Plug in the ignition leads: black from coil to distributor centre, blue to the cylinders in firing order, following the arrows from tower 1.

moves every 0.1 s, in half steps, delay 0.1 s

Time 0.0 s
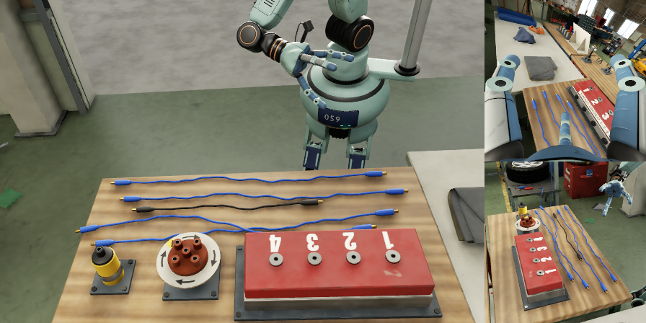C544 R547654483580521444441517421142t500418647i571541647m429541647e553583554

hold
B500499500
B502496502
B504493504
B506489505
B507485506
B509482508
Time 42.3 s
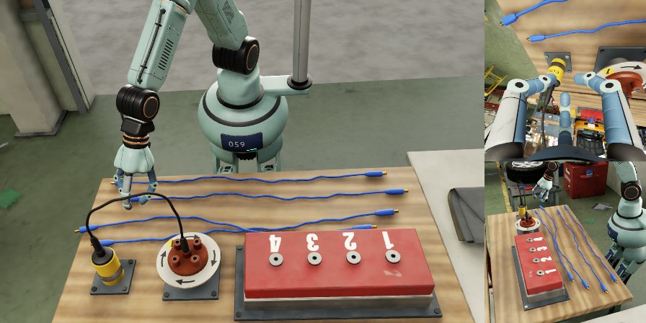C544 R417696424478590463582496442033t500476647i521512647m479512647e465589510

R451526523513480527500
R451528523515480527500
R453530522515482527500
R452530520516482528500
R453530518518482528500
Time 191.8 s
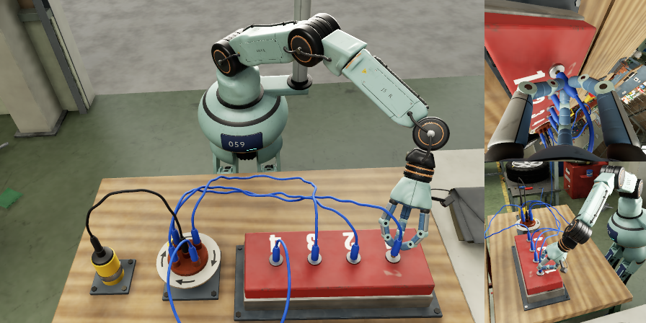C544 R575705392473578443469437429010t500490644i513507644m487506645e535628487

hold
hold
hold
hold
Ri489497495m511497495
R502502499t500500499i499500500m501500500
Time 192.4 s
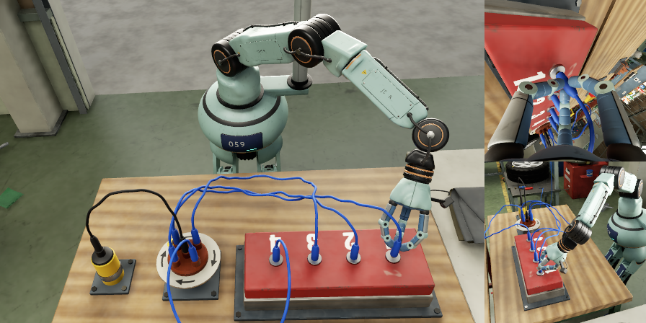C544 R574706392473578444469437428010t500490644i513507644m487506645e535628487

Rt500498500i502501500m498501500
Rt500495500i503502500m497502500
Rt500490501i506504500m494504500
Rt500490502i507505501m493505501
Rt500492502i504503501m495504501
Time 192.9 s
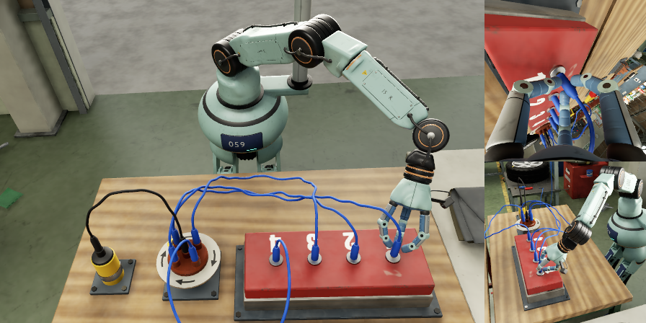C544 R575706392473578444469438428023t500483644i518510645m482509645e535629487

Rt500495502
R498496501504500499500i500500501m500501501
R496488501509500495500
R493480498515500493500t500499500i500500501
R494474494520500489500
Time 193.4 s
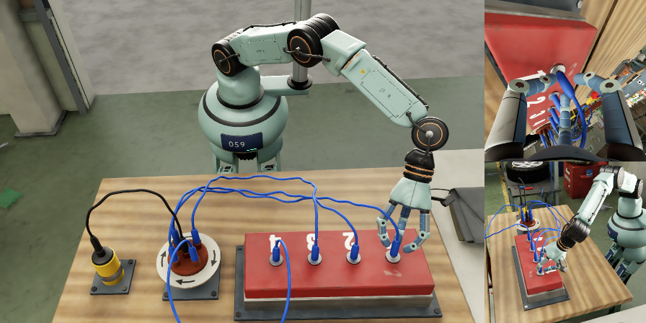C544 R574705392475581447467442426032t500476647i521512646m479512647e534628487

R497478491522500489500
R499488492522498489500
R499496496516498492500
hold
R500498500
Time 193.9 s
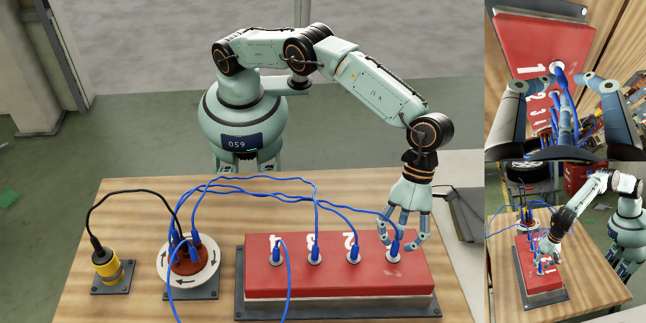C544 R574701390482591461464458417033t500476646i521512647m479512647e532632483

hold
Rt500505500i495497500m505497500
hold
Rt500505500i495497500m505497500
Rt500505500i495497499m505497499
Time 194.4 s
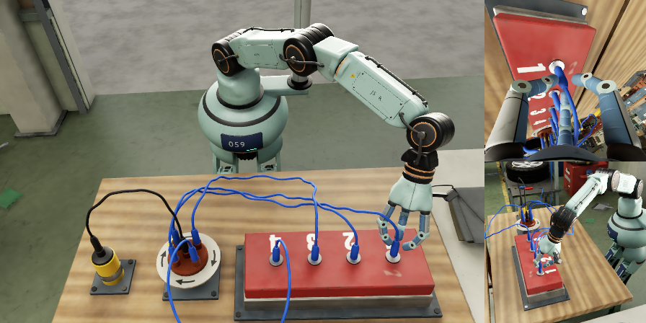C544 R574701390482591461464458417024t500480646i517510647m483510647e532632483

Rt500505500i495497499m505497499
Rt500505500i495498500m505497500
Rt500505500i496498500
Rt500501500i496498500m499500500
Rt500499500i496497500
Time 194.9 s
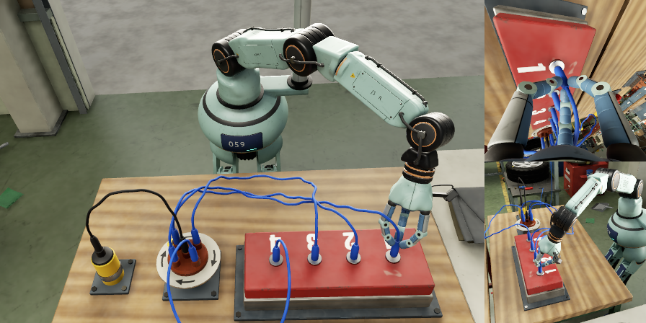C544 R574701390482591461464458417011t500486647i511506647m488508647e532632483

Rt500501500i499500500m502498499
Rt500511495i489493493m515491493
Rt500518490i481489485m523487485
Rt500520488i477487482m526485482
hold
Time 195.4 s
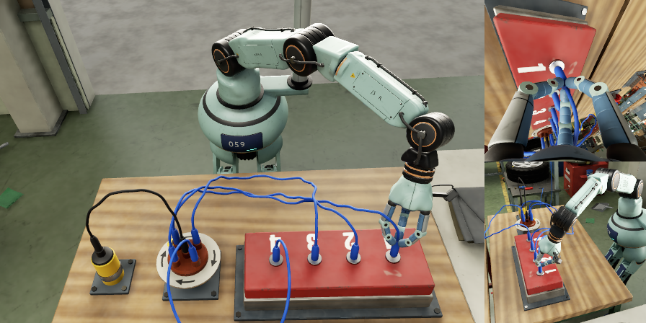C544 R574701390482591461464458417006t500489645i508504645m489507646e532632483

Rt500518490
hold
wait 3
R497500497
hold
R499502498
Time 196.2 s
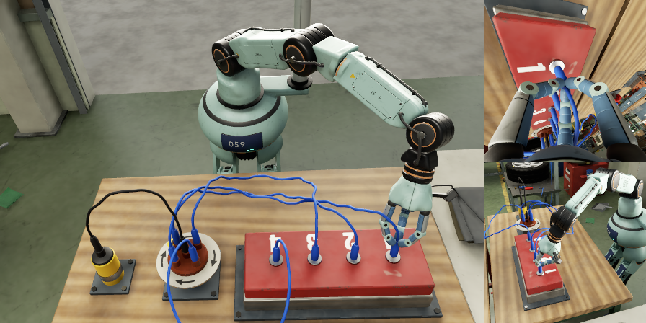C544 R573701390482591462464458417005t500490645i508504645m489507647e531632483

hold
Rt500518489i477487482m526484480
Rt500519488i475486480m527483479
R502502499t500521487i474485479m529483477
R504502499t500523486i471484476m531481474
R504506499t500524484i471484474m532481472
R503510497
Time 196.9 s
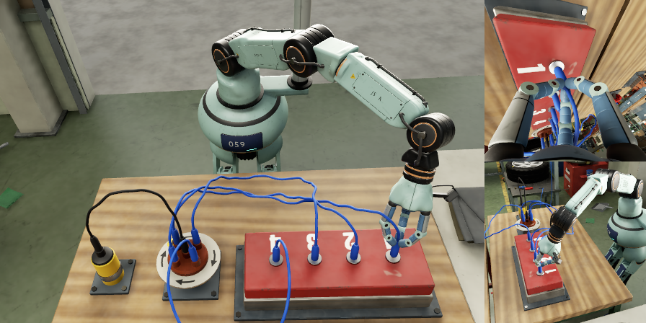C544 R574701390482591462464458417005t500491645i508504645m489507646e532632483

R501514497t500523485
R501520497
R501524497
R499528498
R498528494
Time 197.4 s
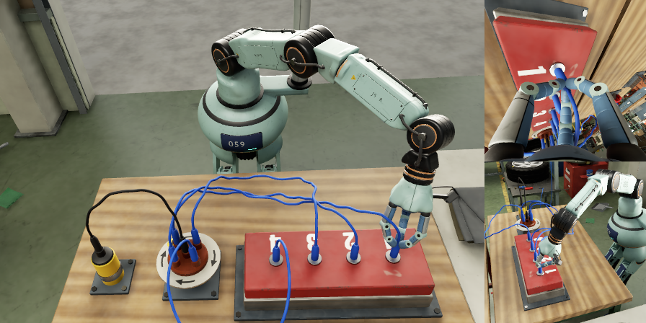C544 R574703390482590461464457417005t500492644i508505645m489508646e532633482

R496526495
R499526496
hold
R501526497
R504524499
R503516497
R501506496
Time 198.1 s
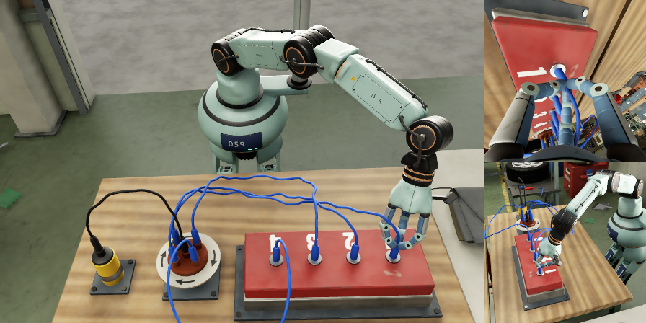C544 R574703390483590461464457417005t500493644i508506645m489510646e532633482

R499500498
R499496498
R501496497
hold
hold
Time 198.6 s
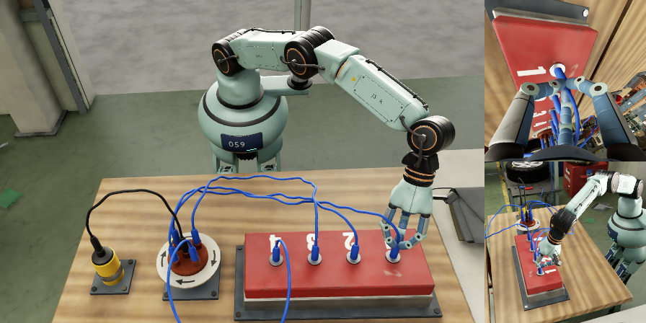C544 R574703390482591462464458417005t500492644i508505645m489508646e532634482

Ri471483475m532480473
Rt500515490i478487483m525484481
Rt500502498i493496495m509492494
Rt500493502i505503501m498499500
Rt500492502i507505501m496501500
Rt500493502i507506502
Ri504503501m498501500
Rt500499500
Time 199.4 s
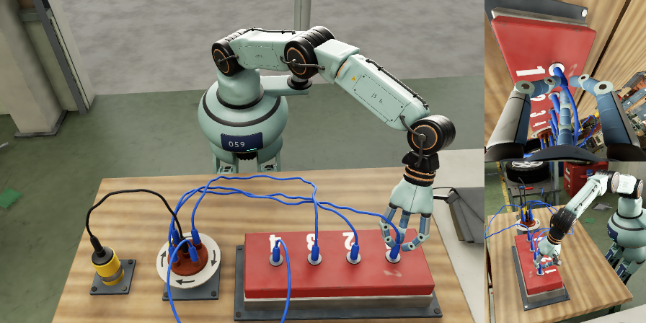C544 R574702390482591461464458417018t500483647i514508646m485508647e532633482

R499498503t500495500i505503500m495503500
R501490504t500494500i506503500m494504500
R503478508m495503500
R507462515t500494500i505503500m495503500
R509446520t500495500i505503500m495503500
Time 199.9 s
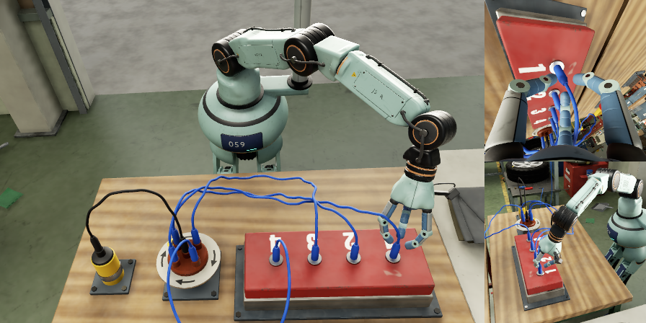C544 R575699391482591461464458417031t500476647i520512647m480512647e532632483

R509426528t500493500i507504500m493504500
R512412536i505503500m495503500
R512404542t500491500i508505500m492505500
R511404545t500495500i504502500m496502500
R509404546t500490500i509505500m491505500
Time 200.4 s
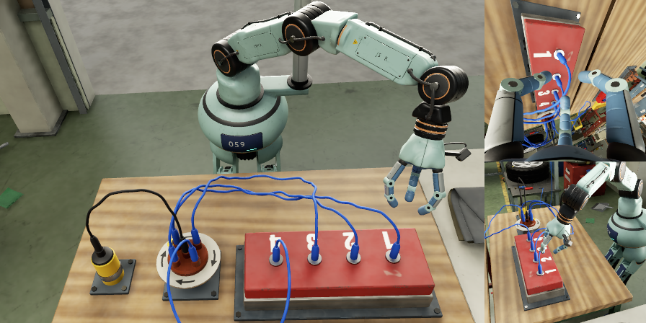C544 R578676400483590461464457417052t500466647i529517647m471517647e531621489

R509414546t500495500i504502500m495502500
R508432535t500492500i508504500m492504500
R506452525i505503500m495503500
R502476512
hold
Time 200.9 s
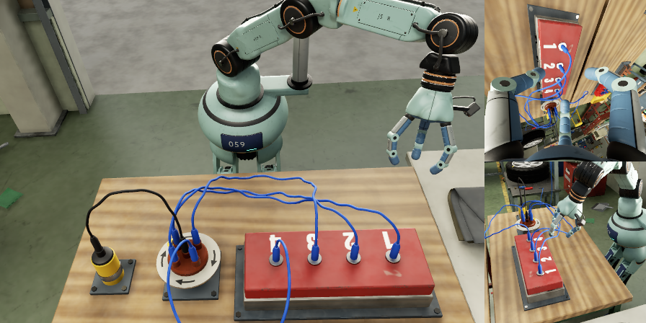C544 R580657410483590461464457417072t500456647i538522647m462522647e531613496

hold
hold
hold
hold
hold
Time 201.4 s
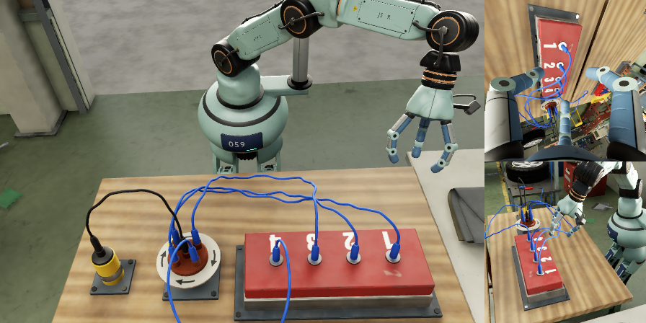C544 R580657410482591461464458417073t500455647i539522647m461522647e531613496

hold
hold
hold
hold
hold
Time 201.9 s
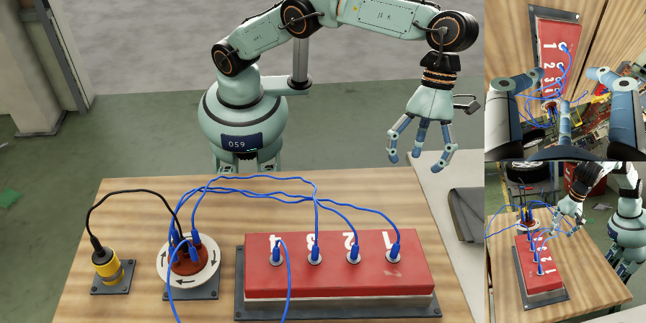C544 R580657410482591461464458417073t500455647i539522647m461522647e531613496

done
